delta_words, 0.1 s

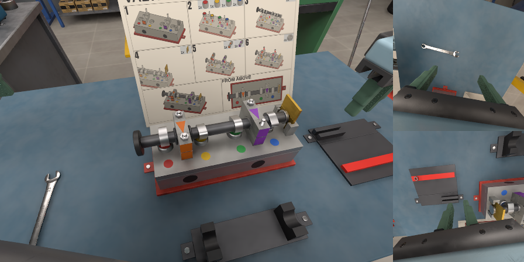R 299 238 250, 0 100 1, -93 0 -36, 24. L -303 194 192, -1 100 -1, -22 1 98, 96. Base. Head 8 51. Camera 1232, 0 78 63, 100 0 0

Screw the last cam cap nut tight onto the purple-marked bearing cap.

R right 53 down 14 near 8 ccw 18 tipright 1 L right 0 B500500500
